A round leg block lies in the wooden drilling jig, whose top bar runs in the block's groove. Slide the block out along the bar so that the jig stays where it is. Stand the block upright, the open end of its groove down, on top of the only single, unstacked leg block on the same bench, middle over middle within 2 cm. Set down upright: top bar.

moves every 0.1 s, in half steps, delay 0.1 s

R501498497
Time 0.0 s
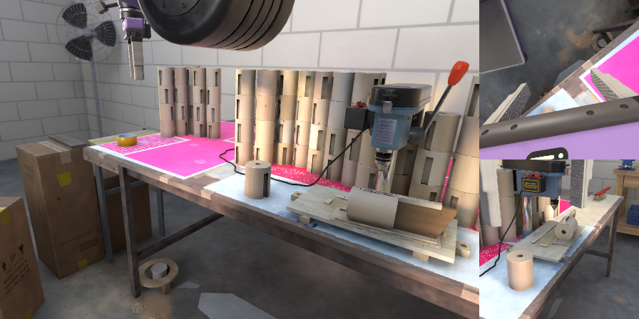C517 R425507474500600500460500592110e422449389

R509500496
R521506492499502498500
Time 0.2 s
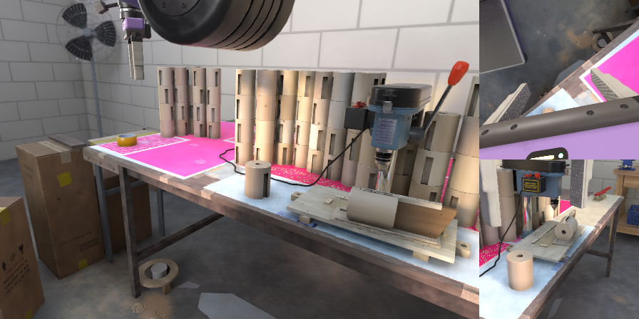C517 R425507474500600500460500592110e422449389

R540516487500508494500
R566528481499514487500
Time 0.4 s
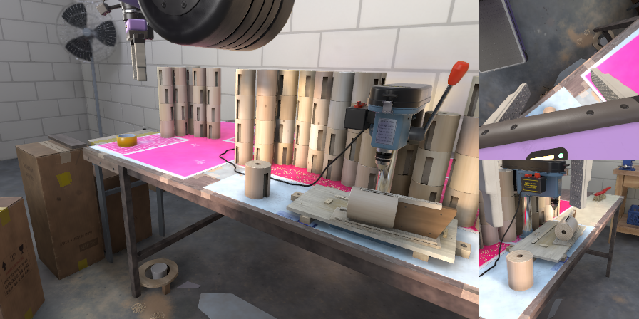C517 R430509473502600499463501593110e421450388

R584534479499516481500
R596538476498518479500
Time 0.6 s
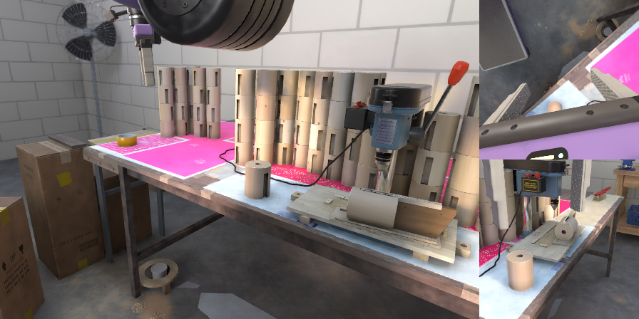C517 R439513471509600499469504595110e419452387

R600540475498520479500
R599540473500520478500
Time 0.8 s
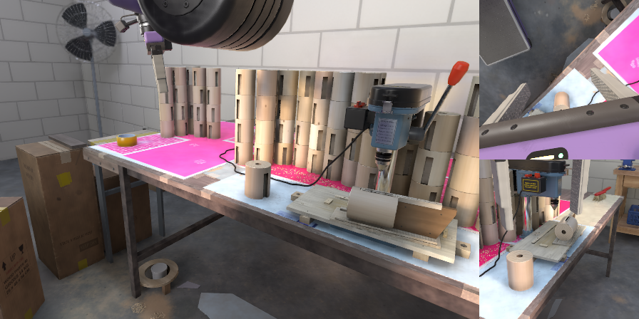C517 R450518468516599497477507597110e418456387

R599540473500520478500
R599540473498520479500
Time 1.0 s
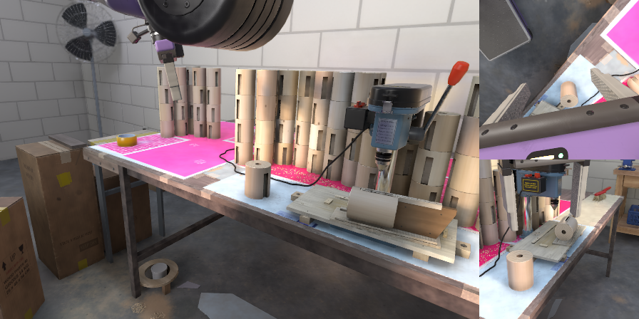C517 R460523465523597496485508599110e417460387

R600540475498520479500
R600538475498520477500
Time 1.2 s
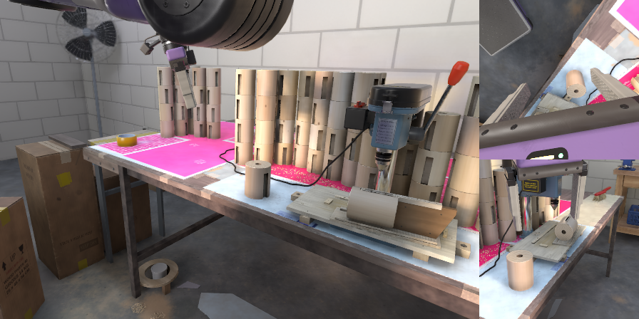C517 R471528462530595493493510599110e417465388

R599538473498520477500
R599538473500520478500
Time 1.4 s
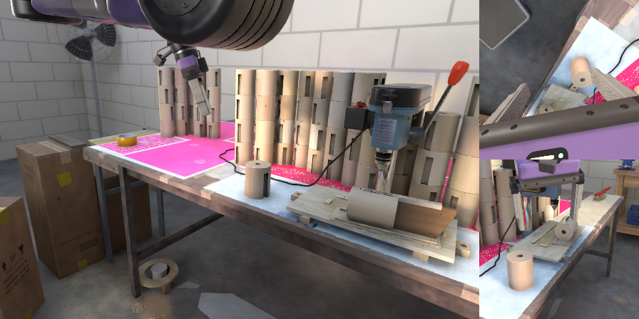C517 R482532459538592489502511599110e418471390

R599538473500520478500e512560521
R597538474498520479500e520566524
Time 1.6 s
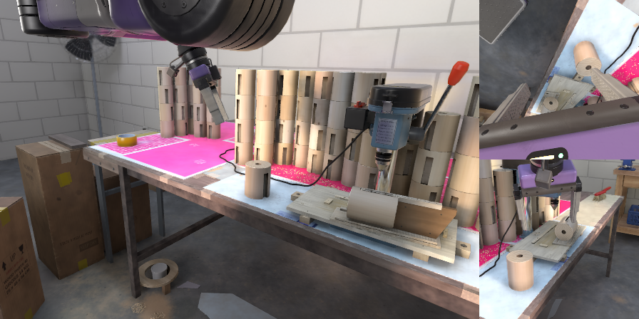C517 R493537456544589486510511599110e419477393

R597540474498520479500
R597540474498520479500
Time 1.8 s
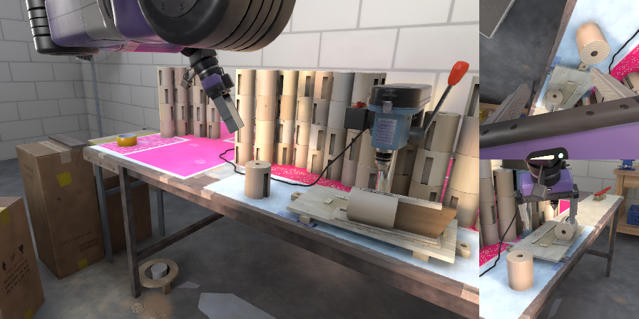C517 R504541453549585481519510598110e422484395

R596540472498520479500
R596536472500520478500
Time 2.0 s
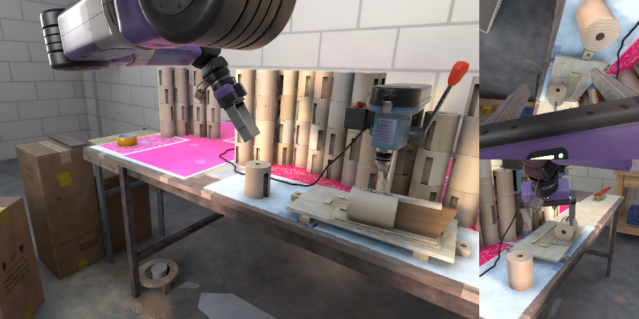C517 R515546450554581477527509596110e425491398

R596538472501520480500
R596538472499520481500
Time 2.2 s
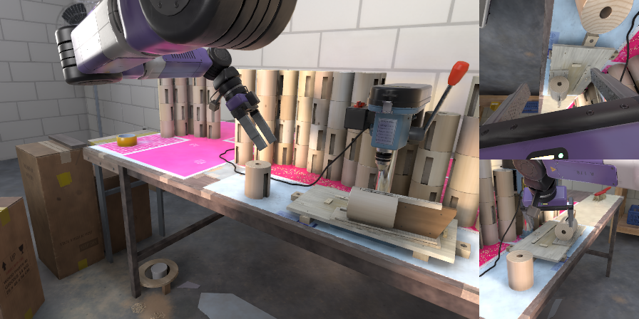C517 R525551447558576472536507593110e430497401

R596538470498520479500
R595540468498520479500
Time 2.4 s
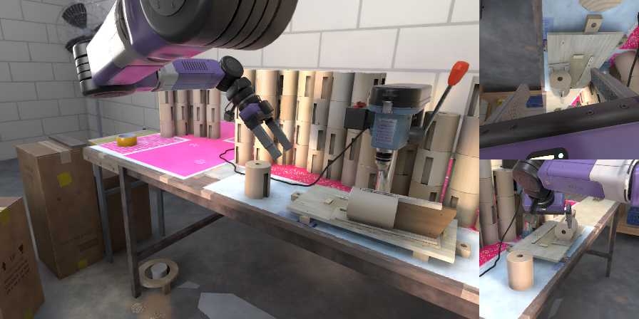C517 R536555444561571466544505590110e436503404

R589538468500516483500
R580534469501512487500
